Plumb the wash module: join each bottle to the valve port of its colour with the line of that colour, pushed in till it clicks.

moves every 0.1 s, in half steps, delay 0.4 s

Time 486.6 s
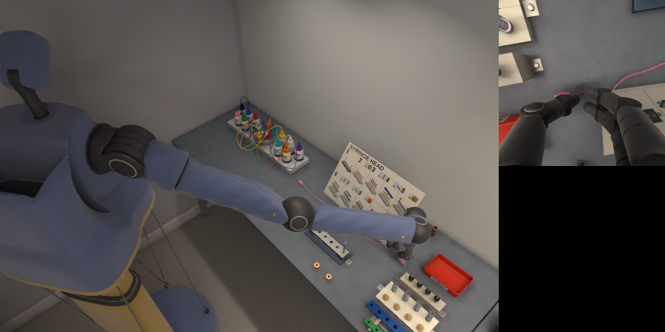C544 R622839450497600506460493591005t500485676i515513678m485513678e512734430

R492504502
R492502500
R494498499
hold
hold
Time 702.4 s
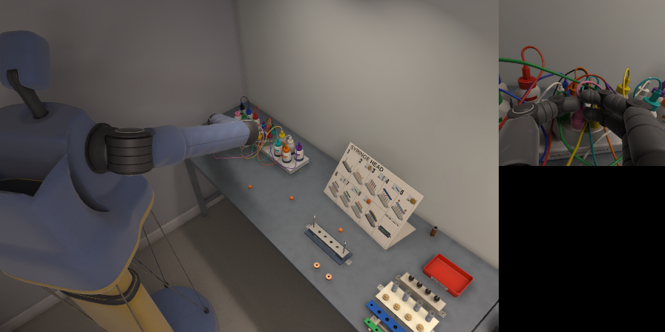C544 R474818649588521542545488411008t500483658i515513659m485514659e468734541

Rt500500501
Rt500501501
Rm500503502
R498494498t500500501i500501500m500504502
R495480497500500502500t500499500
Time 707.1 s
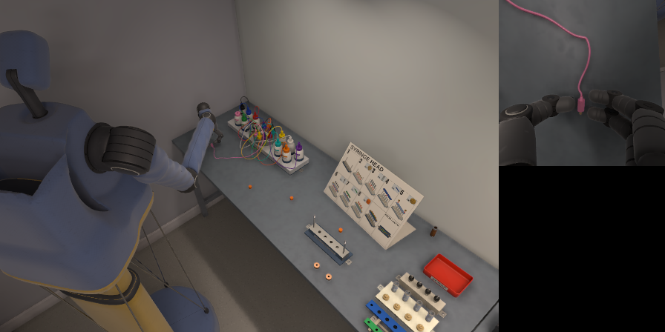C544 R404844650500600499405500470019t500478659i515520660m485520660e394784523

Rt500504500i500495500m500495500
Rt500505500
Ri500494500m500495500
Rt500504500i500494500m500494500
R498496498t500503500i500494500m500495500
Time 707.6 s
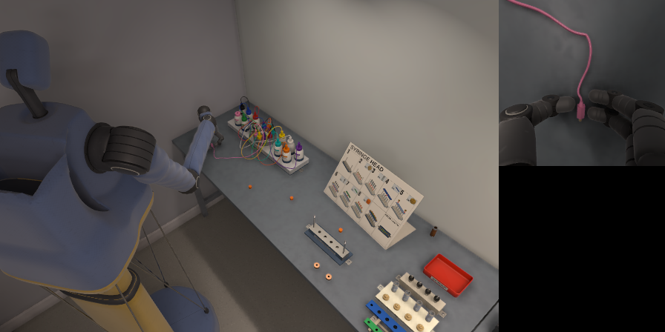C544 R404848650500600500405500470019t500478659i515520660m485520660e395785522

Rt500504500i500494500m500494500
Rt500504500i500495500m500494500
Rt500505499i500494499m500499499
Rt500505499i500494499
Rt500506499
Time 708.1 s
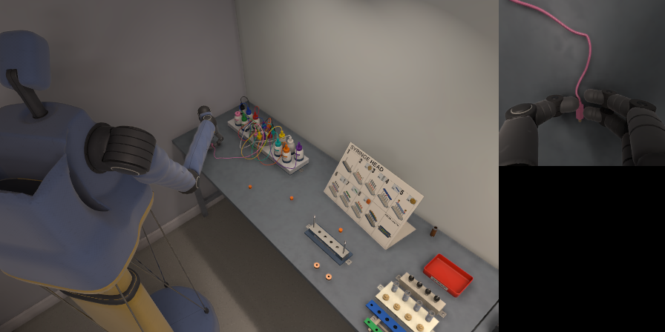C544 R404847650500600500405500470003t500485659i515510661m485511661e395785522

Rt500506499i500498500m500499499
Rt500506499
Rt500503499m500498499
Rt500509494i500493496m500491496
Rt500516487i500486491m500484491
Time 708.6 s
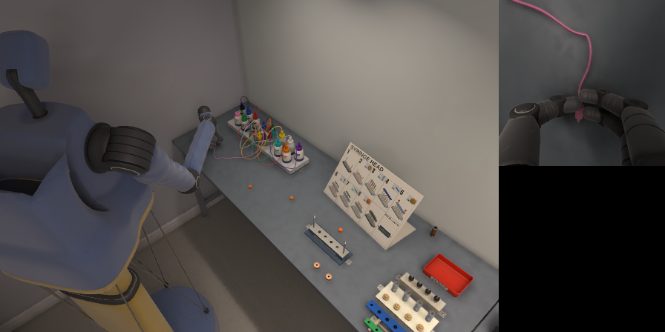C544 R404847650500600500405500470000t500489660i515504660m485512661e395785522

Rt500522482i500482488m500479488
Rm500480488
Rt500520485
R498500498
hold
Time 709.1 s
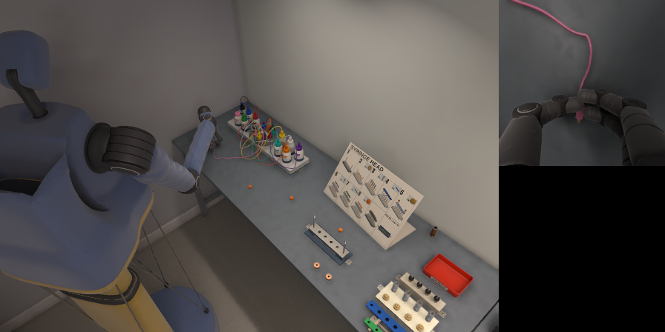C544 R404847650500600500405500470000t500493658i515501659m485511661e395785522

hold
hold
hold
hold
Rt500516487i500488491m500486491
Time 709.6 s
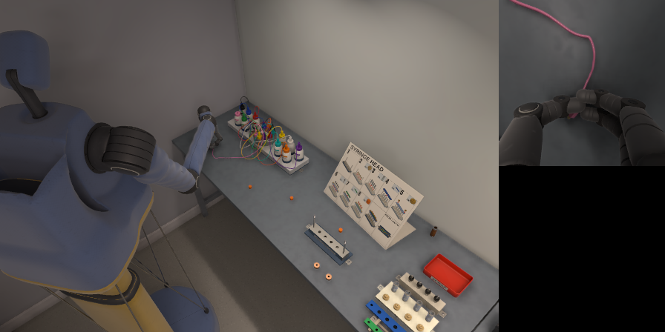C544 R404847650500600501405500470000t500494658i515501659m485508660e395785522

Rt500504494i500500497m500496496
Rt500490500i500514501m500507500
Rt500485501i500518502m500512501
Rt500485502m500512502
Rt500492501m500507501
Rt500498500m500502500
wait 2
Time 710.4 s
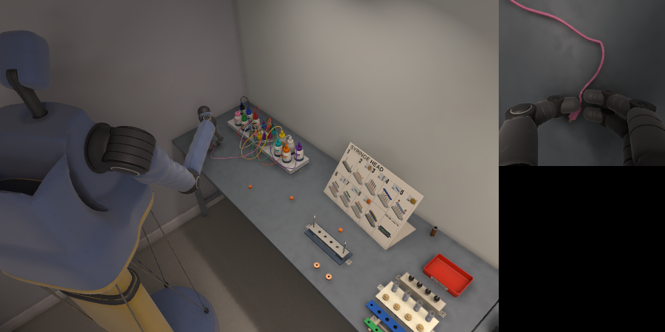C544 R404847650500600500405500470018t500479659i515518660m485520660e395785522

R498496498
hold
R498494498
R498492498
R498488498
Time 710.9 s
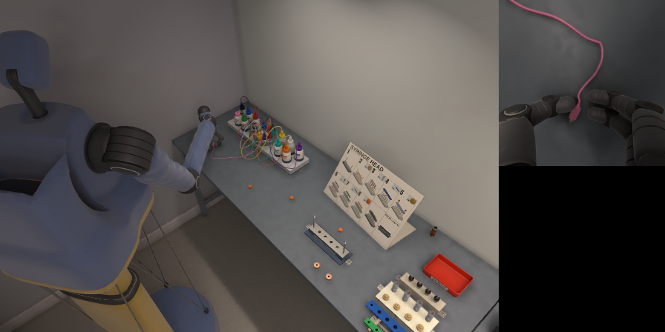C544 R404847650500600500405500470019t500478658i515520660m485521660e395785522

R498480498
R496470501
R495468503
R493470506
R493476506
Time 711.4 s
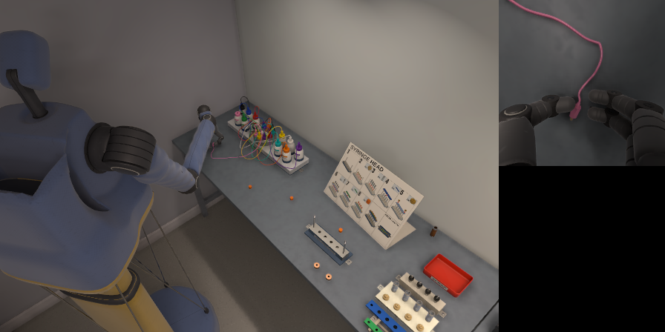C544 R404845650500600500405500470019t500478658i515520660m485521660e394785522

R493484506498498500500
R497490503
R498492500500500500500
hold
hold
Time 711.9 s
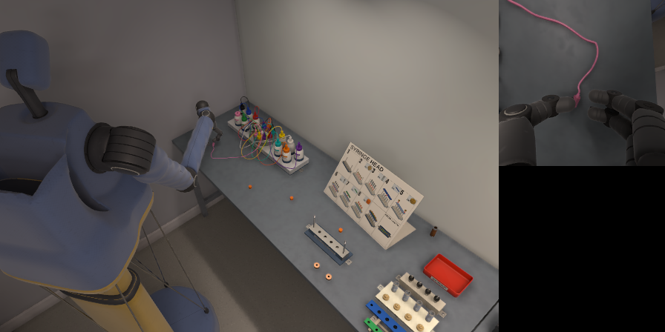C544 R403839652500600500405500470019t500478658i515520660m485521660e392783524

R498498498
hold
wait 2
R500496498500506500500
R500494500500514500500
R502494500500526500500
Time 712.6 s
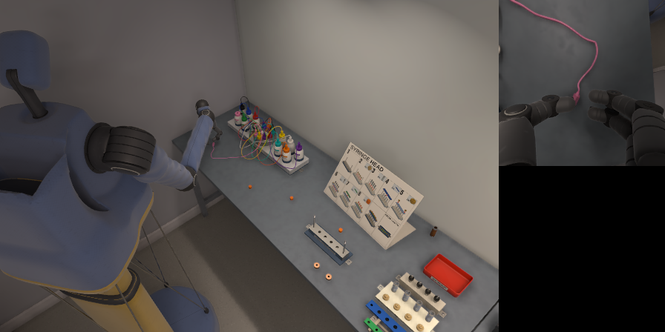C544 R403838652500600500405500470019t500478658i515520660m485521660e392783525

R504496499500534500500
R505498497500532498500
R503498497500528498500
R502498498500518500500
R500498498500512500500
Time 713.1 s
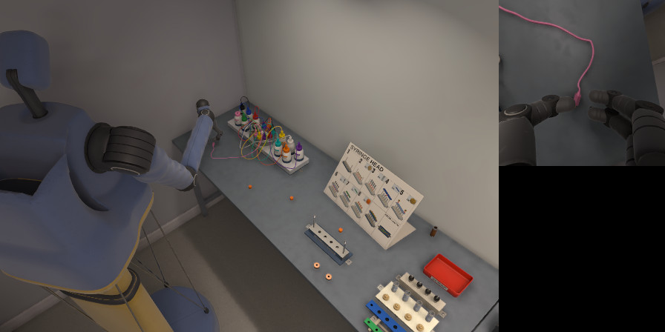C544 R404838652499600500401499487019t500478658i515520660m485521660e393783524

R500498498
hold
hold
hold
hold
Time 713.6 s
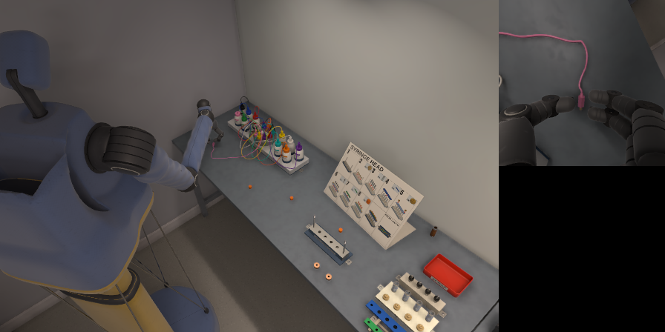C544 R405838652500600499400500503019t500478658i515520660m485521660e394784524

R496514499502500500500
R496530499
R497534497
R498530498
R498524498
R498514498
R498504498
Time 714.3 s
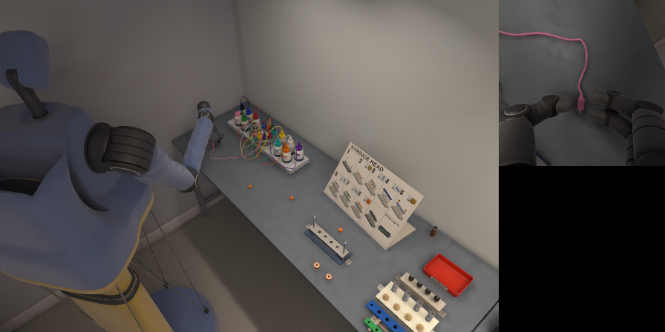C544 R405844652500600500400500503019t500478658i515520660m485521660e395784523

hold
Rt500505500i500496500m500496500
Rt500506500i500495500m500495500
Ri500495500m500495500
Rt500504500i500495500m500495500
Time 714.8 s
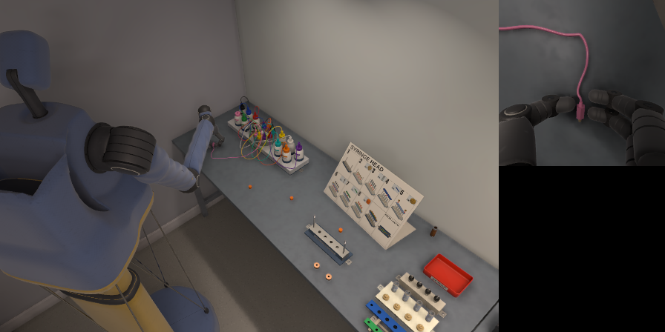C544 R404848652500600500400500503019t500478658i515520660m485521660e395784523

Ri500495500m500495500
Rt500498500i500495500m500499500
Ri500495500
Rt500504498i500498498m500496498
Rt500513493i500492494m500489494
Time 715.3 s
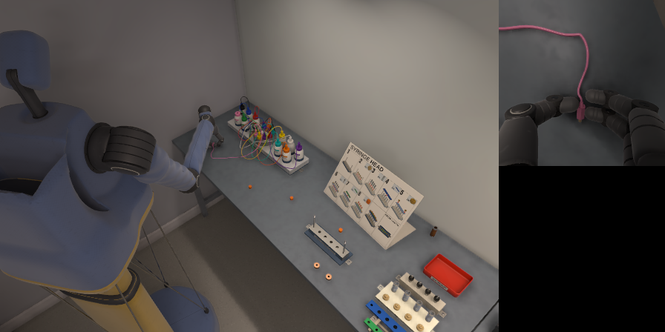C544 R405848652500600500400500503006t500485659i515512660m485514661e395784523

Rt500520488i500487491m500484491
Rt500521486i500487492m500481489
Ri500492496m500480489
Rt500516489i500496499m500481490
Rt500513492i500499500m500484492
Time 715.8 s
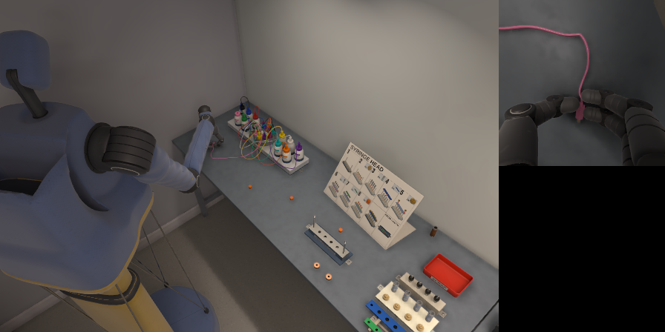C544 R405848652500600500400500503000t500487658i515502655m485515661e395784523

Rt500510494i500501501m500486494
Rm500487494
hold
hold
R500480500502504500500
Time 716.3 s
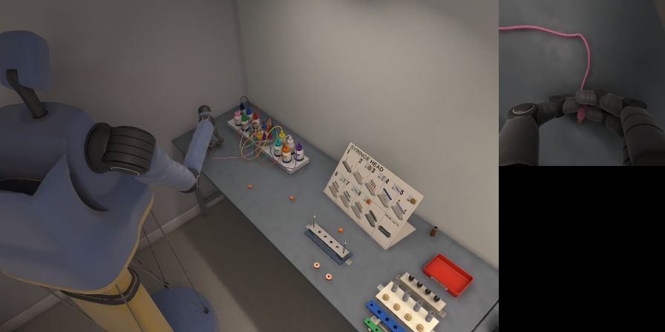C544 R405848652500600500400500503000t500488659i515500655m485515661e395784523

R502460502503512497500
R506444509507524492500
R511436512508536490500
R516436515512546489500t500511493i500499500m500486493
R514442519514550491500t500513491i500498499m500484492
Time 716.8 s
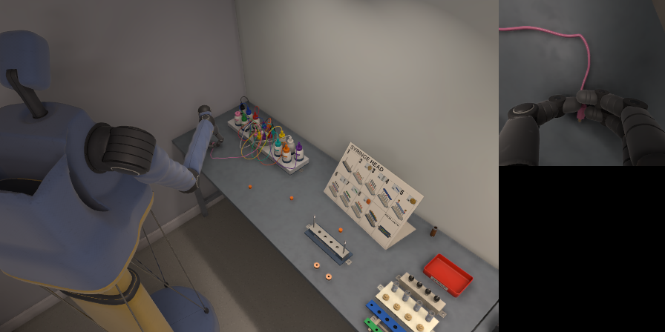C544 R405845652500600501400500506000t500488659i515501656m485515662e395785522

R516450519514548491500t500515490i500496498m500482491
R514452519516548490500t500517488i500494497m500480490
R516456517519548492500t500518486i500493496m500479488
R514458517521548493500t500520484i500492494m500477486
R514460517522546495500
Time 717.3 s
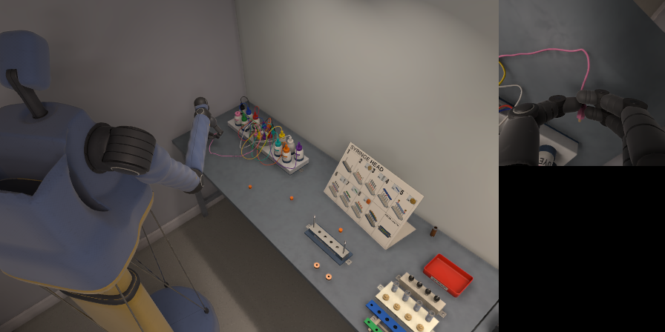C544 R409830657511599509410506543000t500488659i515501656m485515662e404784522

R516462517522546495500t500521484i500491494m500475486
R514462517523546495500
R516462517526546496500
R514466517526544498500
R514466517527544500500
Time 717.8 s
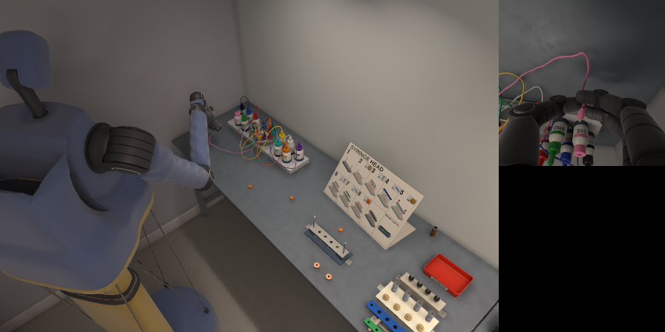C544 R414818663525595520442498581000t500488659i515500656m485516662e416781523

R516468517529544500500
R514468517531542500500
R516468517531542501500e528468525
R514470515531542501500
R514472515533540501500
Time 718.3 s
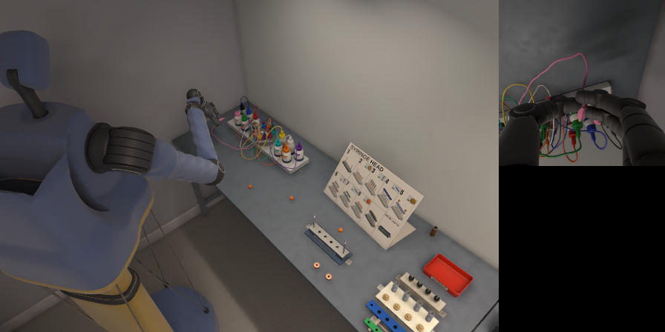C544 R419811667536589528477479595000t500489659i515499656m485516662e428775526

R514472517533538503500
R514472515536538505500
R514472515536536505500
R514476515536536505500t500521484i500491494m500474485
R514476517538534506500
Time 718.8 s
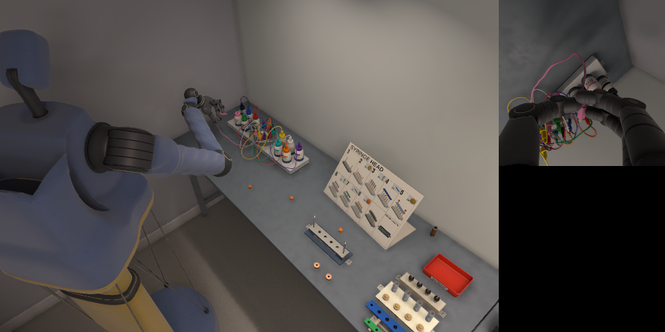C544 R424803673548580537514451586000t500489659i515499656m485516662e437767532

R514476515541534508500
R511478514541532508500
R511480514541530508500
R514480515541530508500
R514480515541530510500
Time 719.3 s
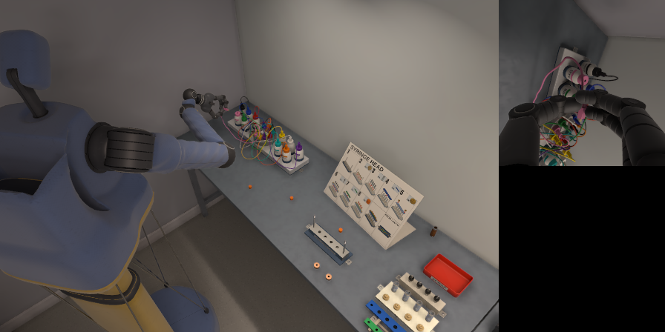C544 R429796678558567546545426550000t500489659i515499656m485516663e439760538

R514482515543528509500
R511486514545526509500
R513486514545524509500
R511490514547522510500
R513492514547520510500e466520495
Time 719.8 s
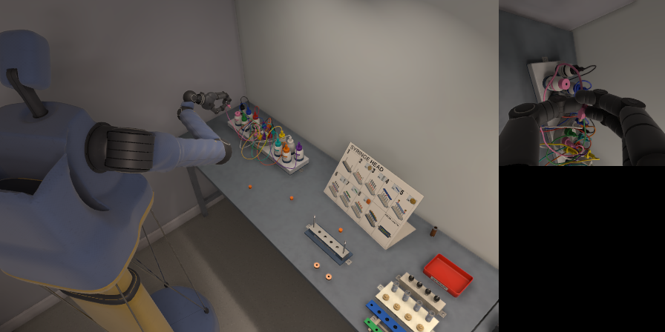C544 R433792683566555551560420509000t500489659i515499656m485516663e432760541

R511492514548520512500e471514496
R511496514548518512500e469514497
R513500514548516512500e469514497
R513504514550514512500e469512497
R513508512550512512500e469510499
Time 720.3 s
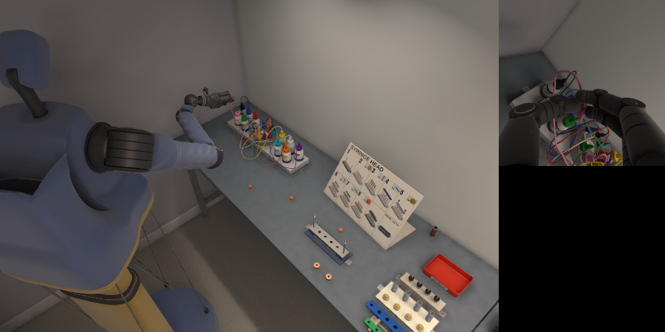C544 R438789688573538556565436459000t500489659i515499656m485516663e423765540

R511518512548510512500e467508501
R508528510546508513500e464506504
R510536508539506510500e464504506
R505546505528504508500e465502508
R502548502520502506500e465498510
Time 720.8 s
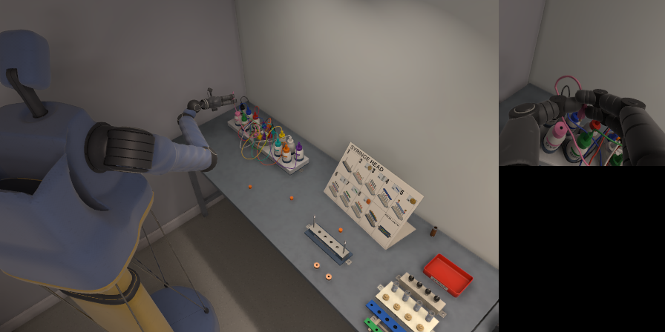C544 R442791692577523559563467430000t500489659i515499656m485516663e415769539

R500538500511500502500e473496510
R498526498t500519487i500493495m500476486
R500510498500500500500t500516489i500496497m500478488
Rt500512492i500498499m500481490
Rt500511493i500499499m500483491
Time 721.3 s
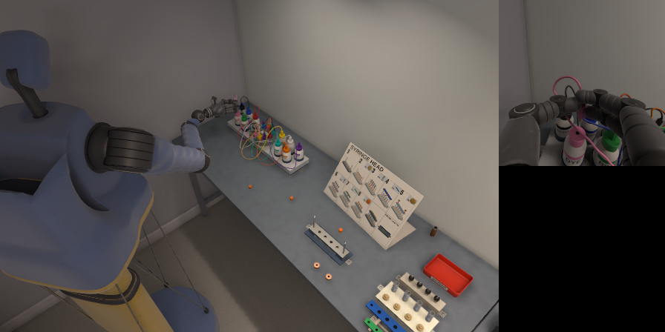C544 R445803694579512560561493421000t500489659i515499656m485516663e407770540

hold
Ri500499499
hold
hold
hold
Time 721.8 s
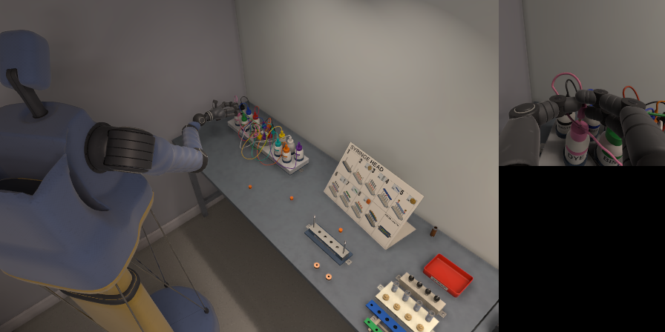C544 R445806694579512560561493421000t500488660i515500657m485515663e406770540

hold
R497494497
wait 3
R498498498
R498500498498500498500
R497502497494500499500
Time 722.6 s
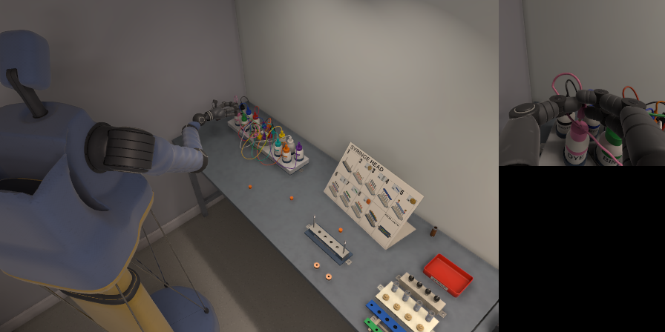C544 R445805694579512560561493421000t500488660i515500657m485515663e406770540

R497502497494500499500
R498502498496498499500
R498504498496498499500
R498504498
R498506498
R498506498
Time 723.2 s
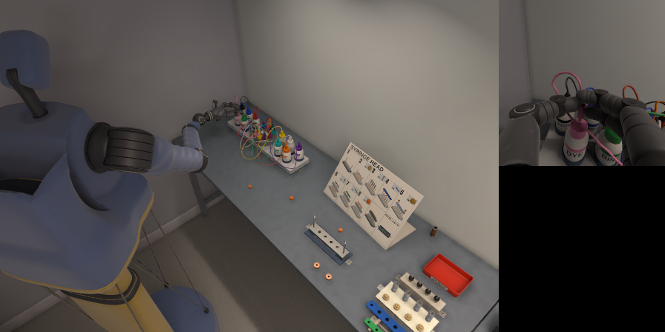C544 R445807694579514560561490422000t500488660i515500657m485515663e406770540

R498506498
R497508497
R497510497t500512491i500498498m500482491
R498512498t500514490i500496497m500481490
R496510499t500516489i500494497m500479489
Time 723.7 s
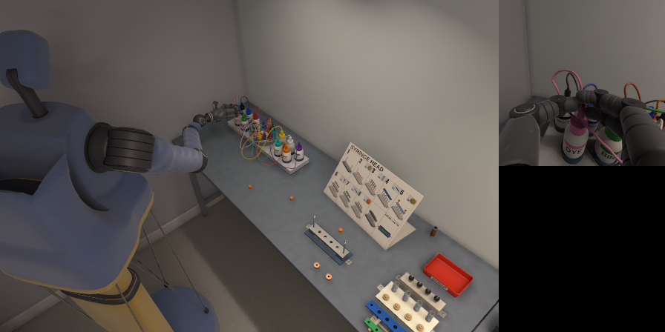C544 R445809694578514560562489422000t500488660i515500657m485515663e405770540

R496510499t500518488i500493496m500477487
R498510498t500519486i500491494m500474484
R500510498t500519485i500490493m500472481
Rt500519486m500472483
Rm500472482
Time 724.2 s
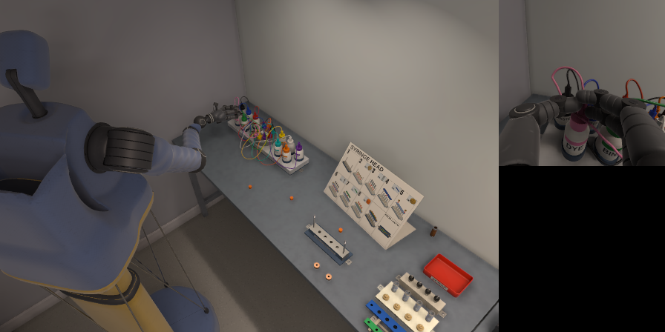C544 R445812694578515560562488422000t500490659i515500656m485516664e404770540

R500500498t500517489
hold
R500502498
R500508498
R500514498
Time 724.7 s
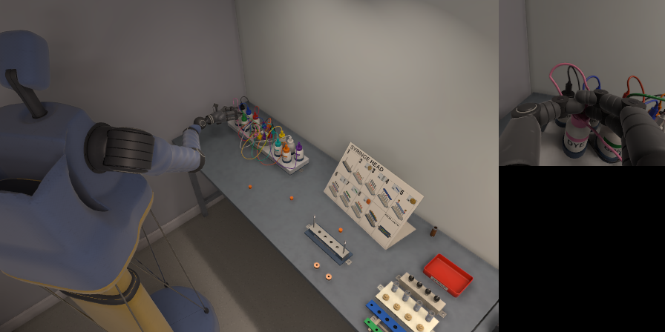C544 R445813694578515560562488422000t500493655i515500655m485516665e403770541

R500518498
R496518501i500488495m500479485
hold
hold
R496522501t500514490
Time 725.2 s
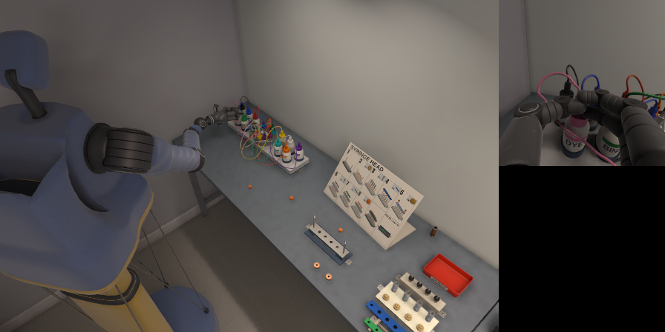C544 R445814694579514560562488422000t500496654i515501655m485510663e402769541

R496526501
hold
Rm500478485
Rt500514490
hold
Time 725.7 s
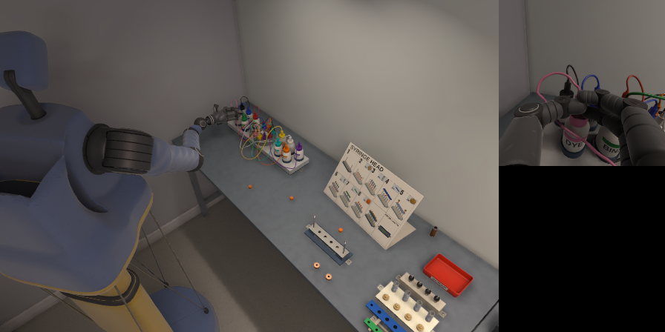C544 R445814694579514560562488422000t500496654i515502655m485511663e401769542

R496524501
R496512501t500508495i500493498m500484489
R496500501t500499500i500502502m500493494e506498501
R496498501t500485504i500515505m500507497e505496503
Rt500484504i500516504m500509497e497496505
R495496497t500486504i500513504m500508497
Rt500490504m500505498
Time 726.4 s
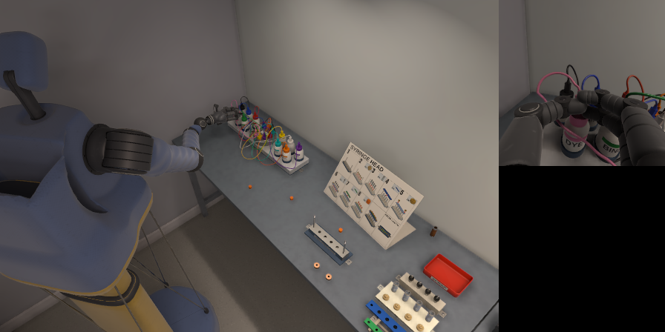C544 R445814694579515560562488422000t500496655i515503656m485511663e403769541

Rt500497501i500502501
Rt500501500i500501500
Rt500501500m500500501
Rt500501500m500498501
hold
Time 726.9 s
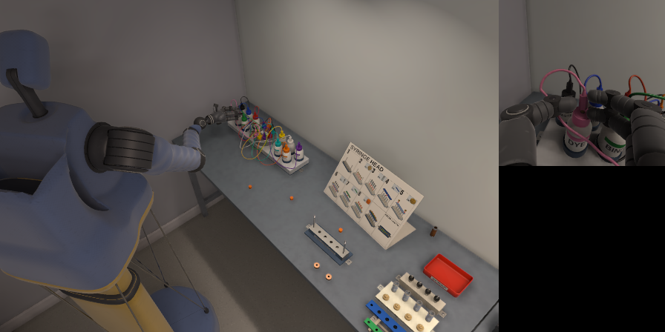C544 R445814694578515560562488422018t500479659i515518660m485520659e403770541

hold
R498496498m500499500
hold
hold
hold
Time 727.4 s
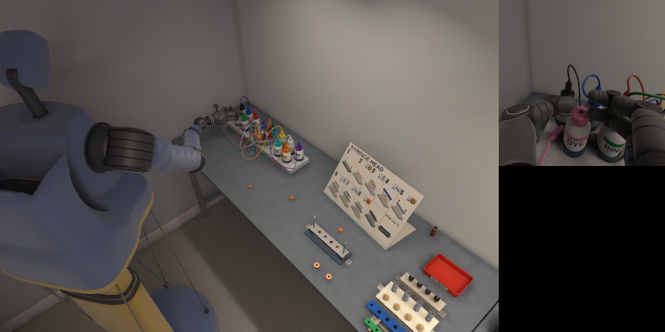C544 R445814694578515560562488422017t500480659i515519660m485519660e403769540

hold
hold
hold
hold
R497478497498500498500t500498500i500502500m500502500
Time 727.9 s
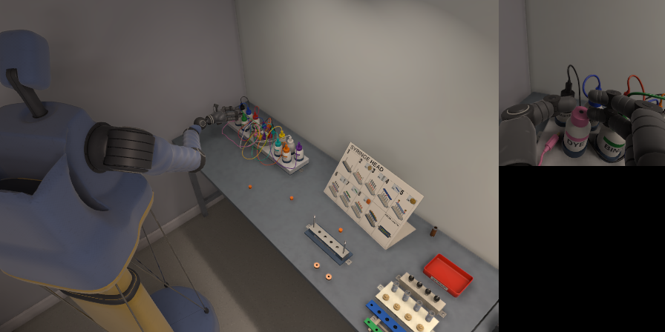C544 R445814694578515560562488422016t500480659i515519660m485519660e403769541

R493458495491500498500t500495500i500505500m500505500
R487444488477496497500
R480442484462494496500e546502488
R477454480456490493500m500501500e542496497
R476466483451488492500e533490503
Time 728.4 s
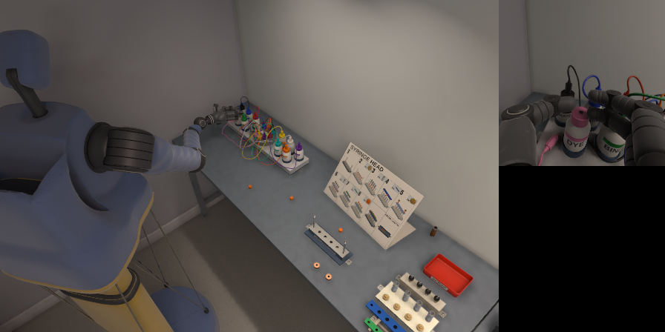C544 R444810694578516560562486423020t500478659i515521660m485521660e405770540

R476478483449486493500e528488506
R476482483451484492500e526486509
R476486483451482492500e524484509
R478488484451480492500e525482511
R481492486454478494500e527482511
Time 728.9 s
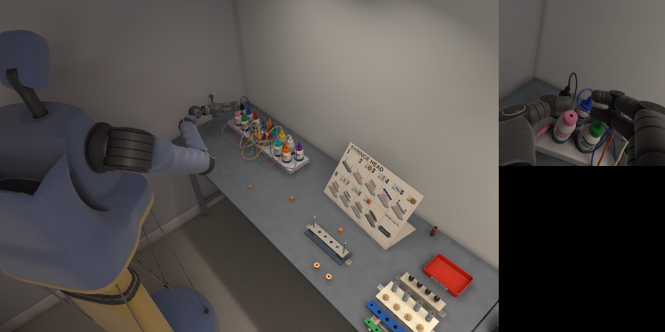C544 R439800690574534558567457439026t500475659i515523660m485524660e417770537

R481494486454476494500e528482508
R483496485456474493500e528484506
R481498486456474495500
R481498488456470495500
R483498489458468495500
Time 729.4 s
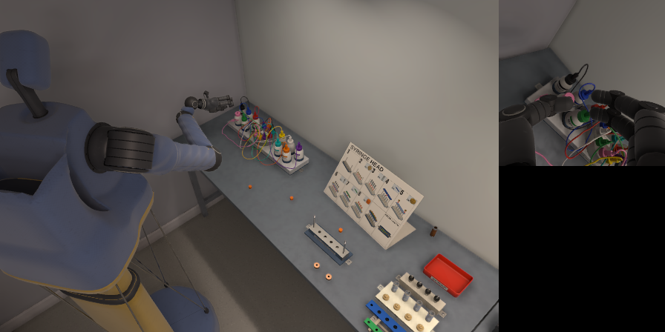C544 R433799686567553552571433478026t500475659i515524660m485524660e426765539

R483502487460468496500
R483502489462466496500
R483504489462464496500
R483506489463464498500
R484508491465462499500
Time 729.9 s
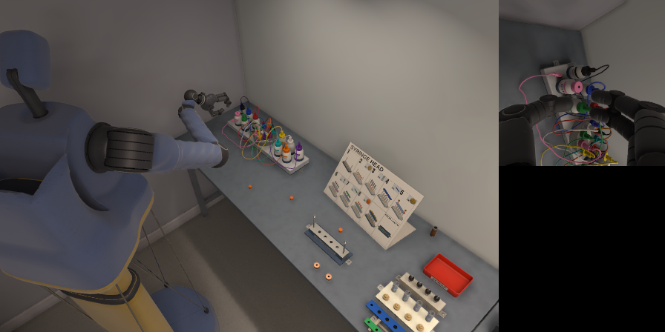C544 R429800682557569544566429525026t500475659i515524660m485524660e432763539

R484508493467460499500
R486510491469460499500
R488510490471460498500
R486510493471458498500
R487512495473456500500
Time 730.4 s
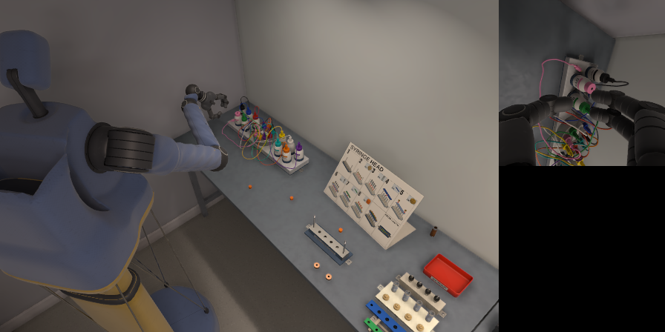C544 R424803680544583535544446572026t500475659i515524660m485524660e428767536

R489514494475456499500
R489516494475456499500
R491514496476456501500
R489518498478454501500
R491520498480452500500
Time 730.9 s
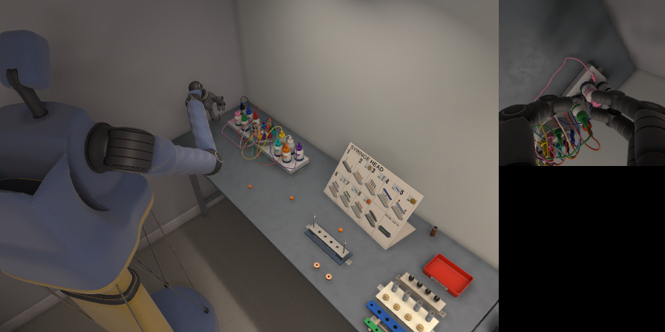C544 R421807678532591527509468594026t500475659i515524660m485524660e420771534

R491522498480452502500
R493526497482454502500
R494528499484452501500
R496534499486454501500
R496536501488458503500
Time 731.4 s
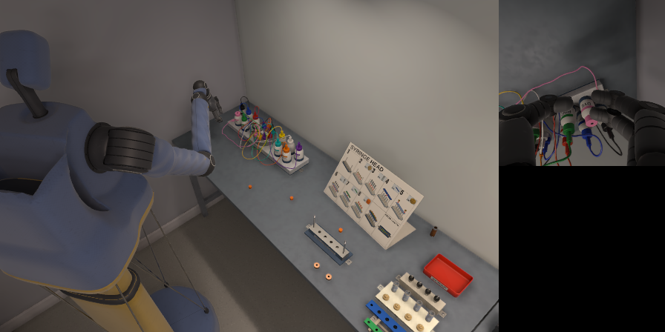C544 R419813678522595520470487595026t500475659i515524660m485524660e412772536

R496542501490464502500
R498542502494472501500
R500536500498484500500
R500524498500494500500
R499512496
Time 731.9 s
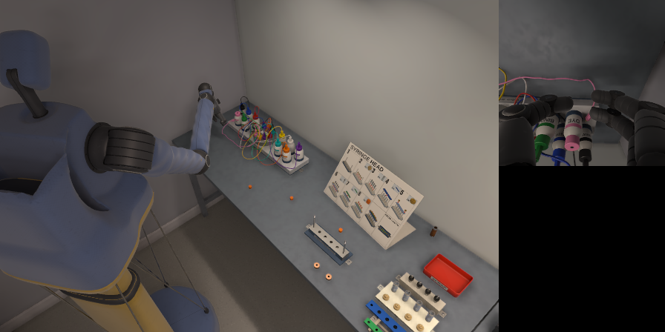C544 R418823678513598514434498575026t500475659i515524660m485524660e407770539

R498500498
hold
hold
hold
R499500504
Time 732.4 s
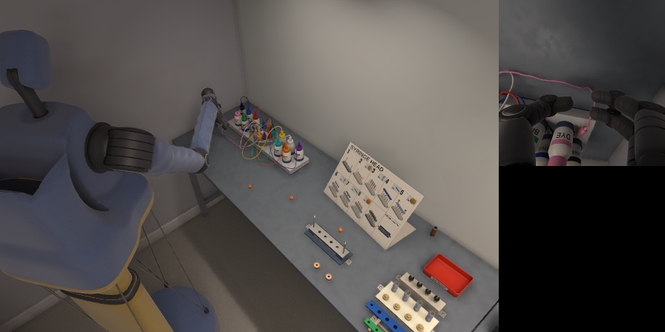C544 R418831678511599513426500567026t500475659i515524660m485524660e407770539

R501504512502500498500
R501510522
R500516529503502497500
R500516537505504495500
R502516536505504495500
R500514531505502497500
